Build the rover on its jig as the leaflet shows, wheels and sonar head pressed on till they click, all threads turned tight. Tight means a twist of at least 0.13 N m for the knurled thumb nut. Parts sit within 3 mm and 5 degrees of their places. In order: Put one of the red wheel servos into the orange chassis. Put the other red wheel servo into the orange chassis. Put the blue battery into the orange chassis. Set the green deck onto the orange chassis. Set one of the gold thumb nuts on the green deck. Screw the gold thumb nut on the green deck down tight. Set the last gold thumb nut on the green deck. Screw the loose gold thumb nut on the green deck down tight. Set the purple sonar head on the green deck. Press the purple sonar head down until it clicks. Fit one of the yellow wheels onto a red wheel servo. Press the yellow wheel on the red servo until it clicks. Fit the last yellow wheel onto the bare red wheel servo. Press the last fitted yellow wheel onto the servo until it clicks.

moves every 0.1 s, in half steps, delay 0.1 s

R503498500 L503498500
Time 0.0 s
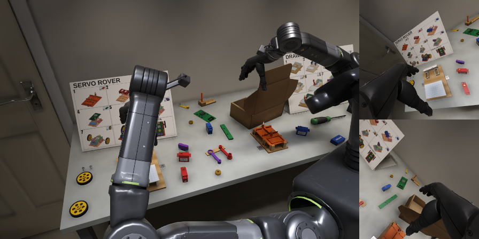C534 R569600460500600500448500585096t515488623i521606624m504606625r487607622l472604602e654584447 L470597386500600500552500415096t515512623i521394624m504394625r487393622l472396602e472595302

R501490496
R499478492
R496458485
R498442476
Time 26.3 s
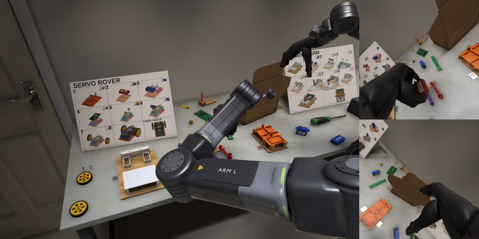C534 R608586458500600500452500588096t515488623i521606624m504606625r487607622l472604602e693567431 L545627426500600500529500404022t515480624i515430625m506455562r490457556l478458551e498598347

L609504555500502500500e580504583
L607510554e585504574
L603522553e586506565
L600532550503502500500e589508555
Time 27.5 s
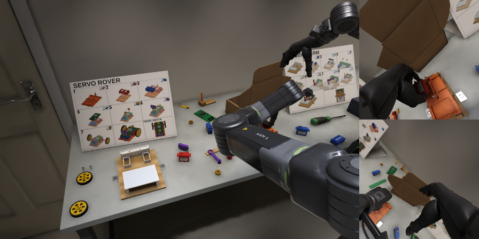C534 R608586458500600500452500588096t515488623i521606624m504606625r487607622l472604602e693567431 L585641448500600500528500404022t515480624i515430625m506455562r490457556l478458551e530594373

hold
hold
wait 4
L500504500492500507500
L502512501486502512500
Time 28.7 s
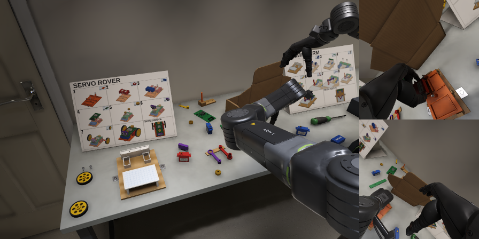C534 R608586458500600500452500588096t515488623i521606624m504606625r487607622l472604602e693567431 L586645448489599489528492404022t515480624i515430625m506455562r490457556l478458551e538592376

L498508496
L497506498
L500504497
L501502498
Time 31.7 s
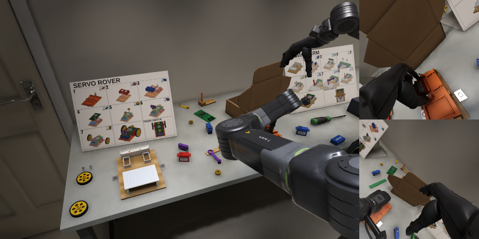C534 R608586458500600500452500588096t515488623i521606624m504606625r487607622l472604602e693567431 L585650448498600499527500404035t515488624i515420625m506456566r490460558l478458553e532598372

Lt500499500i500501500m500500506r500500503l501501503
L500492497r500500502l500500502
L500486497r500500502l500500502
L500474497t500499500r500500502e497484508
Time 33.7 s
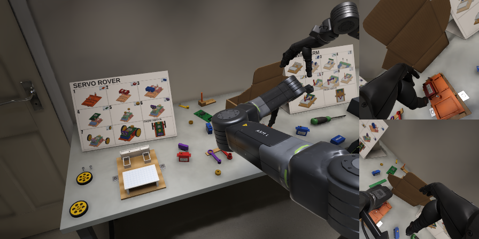C534 R608586458500600500452500588096t515488623i521606624m504606625r487607622l472604602e693567431 L583636447498600499527500404037t515489624i515417625m506457574r490460566l479461559e526589373

R491506488500494500500 L421446475e432466474
R480518480500488500500 L411438472e428470466
R467538465500480500500 L406436472e427468460
R452554451500470500500 L406436472e430468457
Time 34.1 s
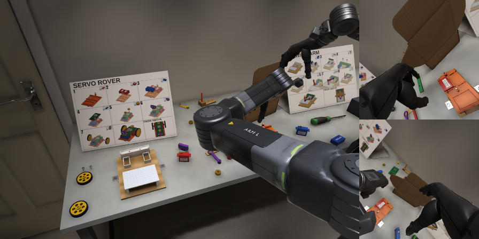C534 R605589455500600499447500585096t515488623i521606624m504606625r487607622l472604602e692569432 L566625443498600500527500404037t515489624i515417625m506457574r490460566l479461559e511583366

R440566440500462500500 L406434472e433468452
R434572435500458500500 L407436470e441468453
R437568437500462500500 L416442474
R444562445500466500500 L428450479
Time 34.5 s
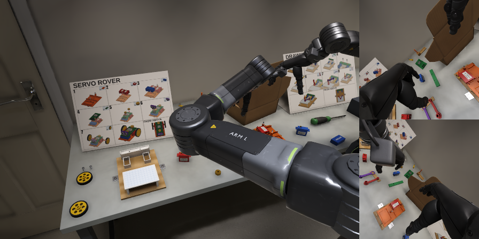C534 R593603444500600499427501568096t515488623i521606624m504606625r487607622l472604602e686575434 L547612437498600500527500404037t515489624i515417625m506457574r490460566l479461559e498576356

R459546459500474500500 L449462484
R473530472500482500500 L467474487
R489512484 L483486492
R498502493
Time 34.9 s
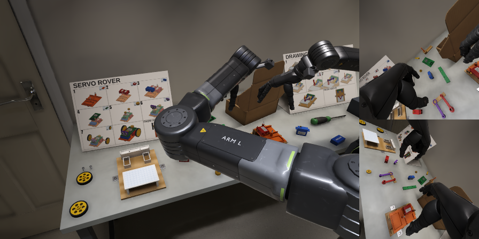C534 R586612436501600499416501555096t515488623i521606624m504606625r487607622l472604602e682579435 L538605434498600499527500404037t515489624i515417625m506457574r490460566l479461559e494574352

R500498497
hold
hold
hold
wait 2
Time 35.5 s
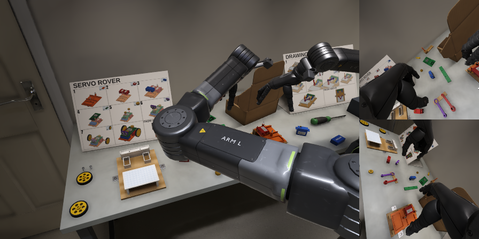C534 R585612436501600499416501555096t515488623i521606624m504606625r487607622l472604602e682579435 L537605434498600499527500404037t515489624i515417625m506457574r490460566l479461559e494574352

R498496496
hold
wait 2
B502503500
B507513500
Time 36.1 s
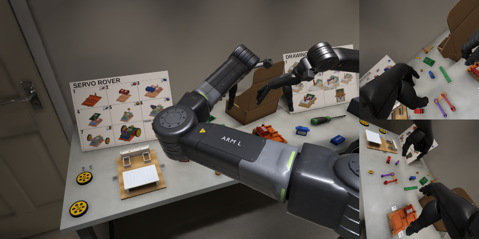C534 R585612436500600499416501555096t515488623i521606624m504606625r487607622l472604602e682579435 L537605434498600499527500404037t515489624i515417625m506457574r490460566l479461559e494574352

B514526500
B520539500
B524547500
R490500500 B527551500
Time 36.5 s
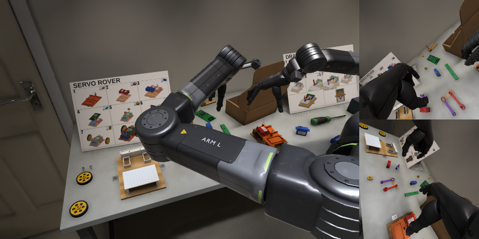C534 R568612434500600500416501555096t515488623i521606624m504606625r487607622l472604602e664579435 L520605433498600499527500404037t515489624i515417625m506457574r490460566l479461559e477574350

B527550500
B523545500
B518536500
B513524500
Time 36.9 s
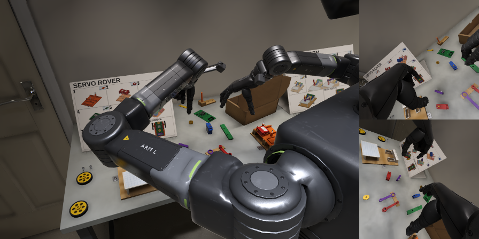C534 R545612433501600499416501555096t515488623i521606624m504606625r487607622l472604602e643579433 L497606432498600499527500404037t515489624i515417625m506457574r490460566l479461559e455574349

B506511501
hold
hold
hold
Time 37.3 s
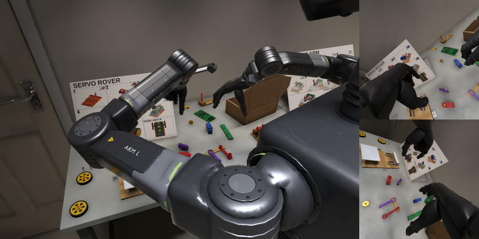C534 R543612433501600499416501555096t515488623i521606624m504606625r487607622l472604602e640579432 L496605431498600499527500404037t515489624i515417625m506457574r490460566l479461559e452574349

hold
hold
hold
hold
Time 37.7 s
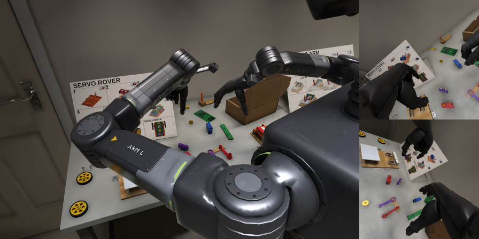C534 R543612433501600499416501555096t515488623i521606624m504606625r487607622l472604602e640579433 L495605431498600499527500404037t515489624i515417625m506457574r490460566l479461559e452574349

hold
L492490494
L476482492
L454468485
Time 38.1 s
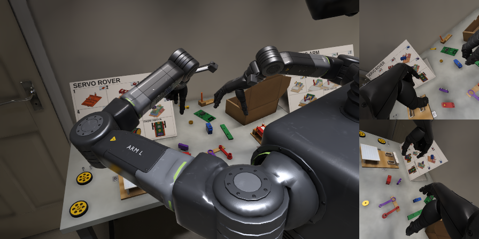C534 R543612433501600499416501555096t515488623i521606624m504606625r487607622l472604602e640579433 L493604431498600499527500404037t515489624i515417625m506457574r490460566l479461559e451573348

L436458479
L419446474
L413438472
L406432472
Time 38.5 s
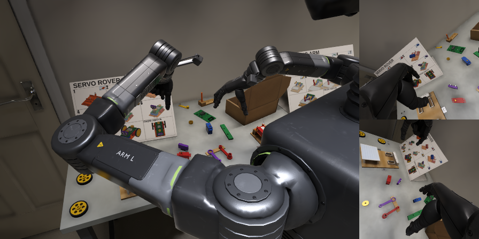C534 R543612433501600499416501555096t515488623i521606624m504606625r487607622l472604602e640579433 L478594427498600499527500404037t515489624i515417625m506457574r490460566l479461559e445570339

L407434470
L406436472e478470456
L409438471e483468462
L416440474
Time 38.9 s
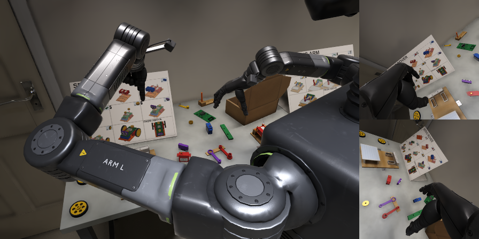C534 R543612433501600499416501555096t515488623i521606624m504606625r487607622l472604602e640579433 L459581421498600499527500404037t515489624i515417625m506457574r490460566l479461559e441564330

L430448477
L450464483
L466474489
L485486494
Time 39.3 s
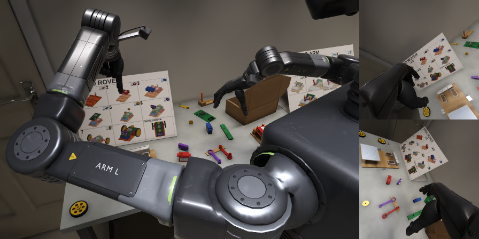C534 R543612433501600499416501555096t515488623i521606624m504606625r487607622l472604602e640579433 L447573418498600499527500404037t515489624i515417625m506457574r490460566l479461559e440561326

hold
hold
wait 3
L503500500
hold
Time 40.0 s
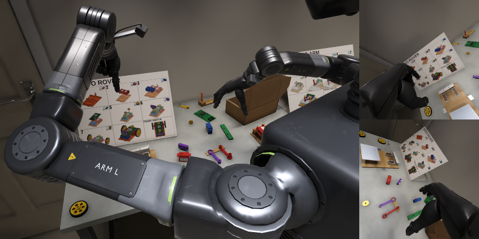C534 R543612433501600499416501555096t515488623i521606624m504606625r487607622l472604602e640579433 L447573417498600499527500404037t515489624i515417625m506457574r490460566l479461559e440561326

hold
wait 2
R498498496499500502500 L502496497
R493500490495500504500
R484502481488502509500
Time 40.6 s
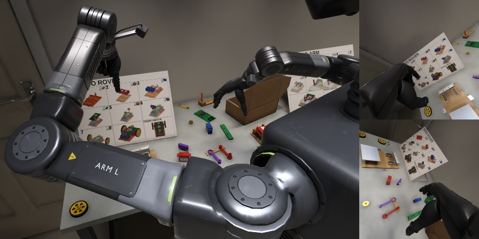C534 R542612432500600498416501555096t515488623i521606624m504606625r487607622l472604602e640579433 L447573417498600499527500404037t515489624i515417625m506457574r490460566l479461559e440561326

R475502471480502513500
R465502461472502517500e490510503
R457500450464504521500e490510503
R451496443456506525500e489514502
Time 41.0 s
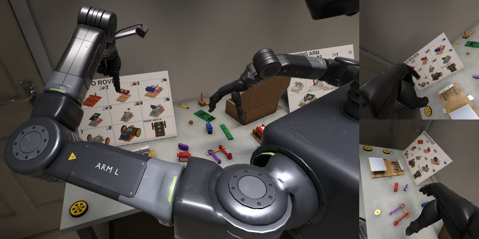C534 R535613424488597480417502556096t515488623i521606624m504606625r487607622l472604602e638581433 L447573417498600499527500404037t515489624i515417625m506457574r490460566l479461559e440561326

R445490436448508529500e487520500 L501498498
R442482431440510530500e487524500
R440474427430514533500e484528498
R437460430423516532500e481530498
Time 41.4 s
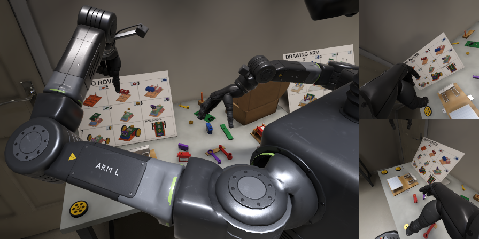C534 R522609410468577445420509560096t515488623i521606624m504606625r487607622l472604602e634586433 L447573417498600499527500404037t515489624i515417625m506457574r490460566l479461559e440561326

R438448436413518532500e480532497
R440436447404522530500e478534496
R444430465397524527500e478536493
R446424485391524525500e476540492
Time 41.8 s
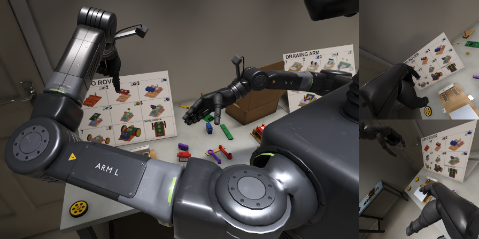C534 R509595398447520418425533557096t515488623i521606624m504606625r487607622l472604602e630593432 L447573417498600499527500404037t515489624i515417625m506457574r490460566l479461559e440561326

R452424507385526526500e476542489
R457430533378528526500e477544488
R465444559373528522500
R474464584372528521500
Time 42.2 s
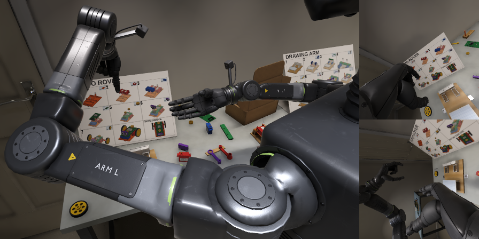C534 R499578404436448444426560530096t515488623i521606624m504606625r487607622l472604602e625601430 L447573417498600499527500404037t515489624i515417625m506457574r490460566l479461559e440561326

R482486597368528523500
R486506598369528524500e468546479
R482516580369522524500e456528489
R473520549376514524500e441510498
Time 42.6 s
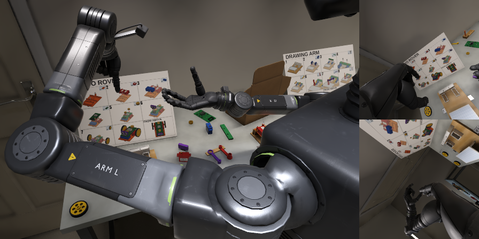C534 R495577426443421522418555487096t515488623i521606624m504606625r487607622l472604602e619609426 L447573417498600499527500404037t515489624i515417625m506457574r490460566l479461559e440561326

R465530523379510524500e429504501
R465542506386510522500e426498502
R469558491391510518500e427494500
R476568482398514513500e430490497
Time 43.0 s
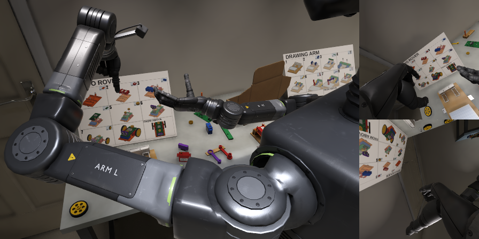C534 R488587431456457579410519461096t515488623i521606624m504606625r487607622l472604602e604610426 L447573417498600499527500404037t515489624i515417625m506457574r490460566l479461559e440561326

R483574472406518509500e431488495
R491576463414522505500e432486494
R495576456424524501500e436486492
R502572451437526497500e438486489
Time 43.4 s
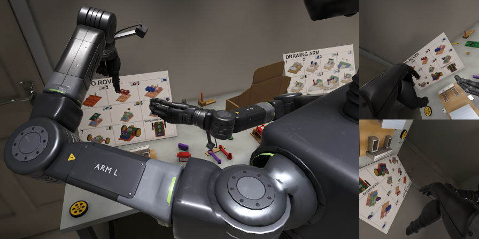C534 R485605425470511595405494470096t515488623i521606624m504606625r487607622l472604602e591607425 L447573417498600499527500404037t515489624i515417625m506457574r490460566l479461559e440561326

R509566452446526495500e441486488
R515558451453526492500e447484487
R519548454462526491500e450484487
R523540457470524490500e455484486
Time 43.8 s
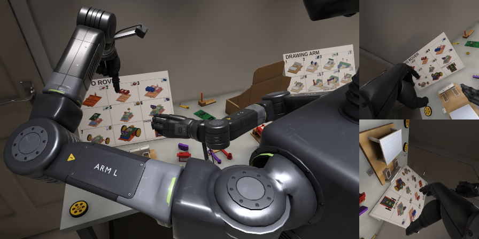C534 R488619415488543590401492491096t515488623i521606624m504606625r487607622l472604602e580604422 L447573417498600499527500404037t515489624i515417625m506457574r490460566l479461559e440561326

R525534461477522490500e461488488
R523524467483520492500e467488487
R521518473488516493500e473492489
R517512480489512494500e479492492
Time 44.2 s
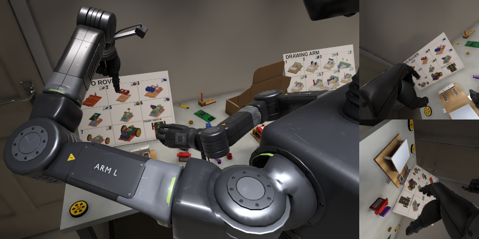C534 R493626408504555584400498506096t515488623i521606624m504606625r487607622l472604602e573602420 L447573417498600499527500404037t515489624i515417625m506457574r490460566l479461559e440561326

R514508485492510497500e485494494
R509502492
hold
hold
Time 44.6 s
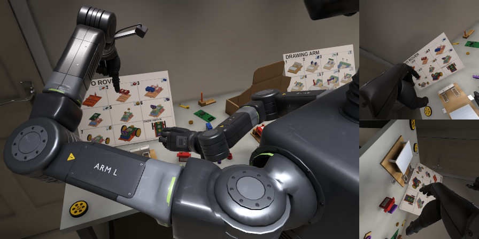C534 R495627406508557582401500510096t515488623i521606624m504606625r487607622l472604602e571601419 L447573417498600499527500404037t515489624i515417625m506457574r490460566l479461559e440561326

hold
hold
hold
R506498499
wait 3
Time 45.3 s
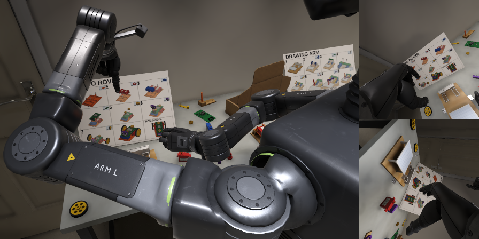C534 R495628406508557582401500510096t515488623i521606624m504606625r487607622l472604602e571601419 L447573417498600499527500404037t515489624i515417625m506457574r490460566l479461559e440561326

hold
Ri498500500m500488501r500494501l500499501
Ri496500500m500457488r500467498l502482507
Ri495500500m501442464r502439474l505451500
Rm502457455r502446453l507438474
Ri498500500m502481466r504471452l505458454
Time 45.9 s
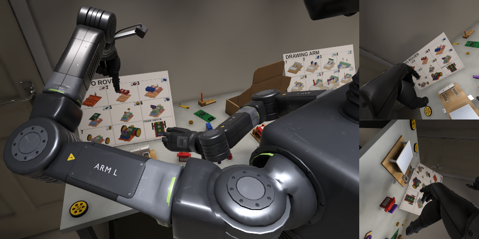C534 R495628406508557582401500510076t515488623i517605624m505553601r486555608l474567608e571601419 L447573417498600499527500404037t515489624i515417625m506457574r490460566l479461559e440561326

Rm501496486r502495473l504485462
Rm500498493r500499489l500501482
Rm500500495r500500495l501501493
R503504500t500505501i500495501
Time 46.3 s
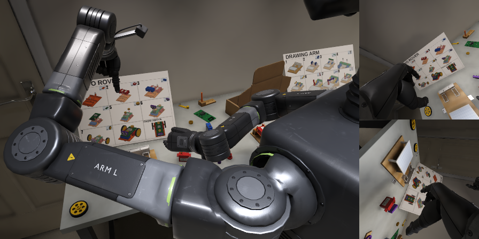C534 R495628406508557582401500510072t515488623i515605624m506544576r490540568l478539563e571601419 L447573417498600499527500404037t515489624i515417625m506457574r490460566l479461559e440561326

R503516500t500510502i500490502m500500499
R504534501t500512501i500488501l500500499
R504554501500502500500t500513500i500487500
R504570501t500510500i500489500
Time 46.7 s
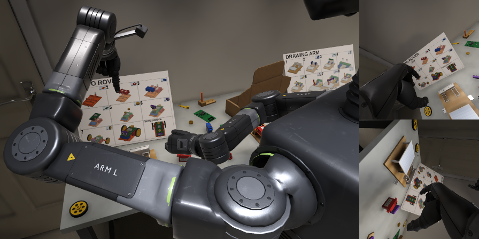C534 R495632406508557582401500510055t515499625i515593626m506544574r490540566l479539560e573604418 L447573417498600499527500404037t515489624i515417625m506457574r490460566l479461559e440561326

R503574500t500504500i500495500e507528488
R503564500498500499500t500501500
R503546500t500509500i500491500m500500499r500500499l500500499
R504528498t500501500i500499500m501500500r500500499l500499500
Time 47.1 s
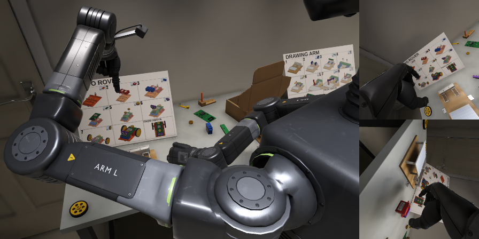C534 R495647406510558581401501511044t515506625i516586626m506544574r490540566l479539560e574610416 L447573417498600499527500404037t515489624i515417625m506457574r490460566l479461559e440561326

R503514500t500503500i500496500m501500500
R503506500t500499500i500503500m500500501r500500501
Rm499500500
Rl500501500
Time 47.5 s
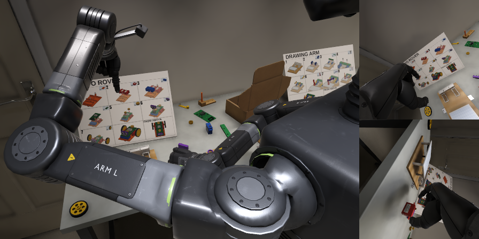C534 R496650406509558581401501511039t515510625i515582626m506544575r490540566l478538560e575611415 L447573417498600499527500404037t515489624i515417625m506457574r490460566l479461559e440561326

hold
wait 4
R502506507
R505514516
R508524529502498501500
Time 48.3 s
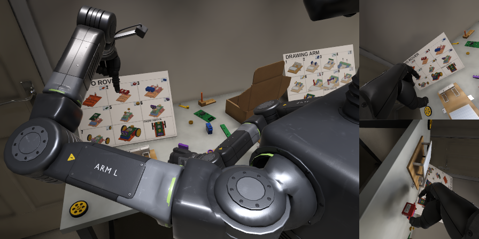C534 R496651407509558581401501511039t515509625i515584626m506544574r490540566l478539560e576611416 L447573417498600499527500404037t515489624i515417625m506457574r490460566l479461559e440561326

R508528536
R508530539
R506526535
R505516524
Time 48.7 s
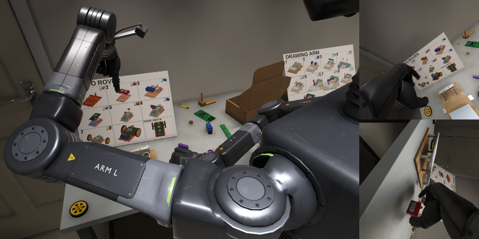C534 R497657414509557582401500510040t515509625i515584626m506544574r490540566l478539560e580612418 L447573417498600499527500404037t515489624i515417625m506457574r490460566l479461559e440561326

R505508514
R502502504
hold
hold
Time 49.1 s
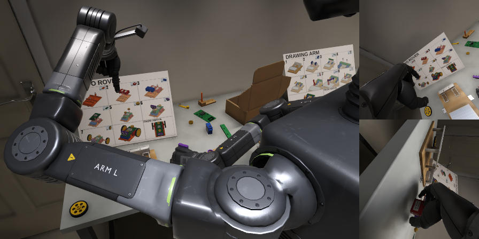C534 R497659417508557582401500510040t515509625i515584626m506544574r490540566l478539560e581612418 L447573417498600499527500404037t515489624i515417625m506457574r490460566l479461559e440561326

Rt500502500i500498500
Rt500504500i500495500
hold
Rt500504500i500495500
Rt500503500i500495500
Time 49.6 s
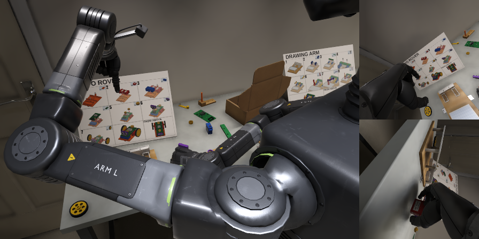C534 R497659417508557582401500510033t515513625i515579626m506544574r490540566l478539560e581612418 L447573417498600499527500404037t515489624i515417625m506457574r490460566l479461559e440561326

Rt500503500i500495500
Rt500504500i500495500
Rt500504500i500495500
Rt500505500i500494500
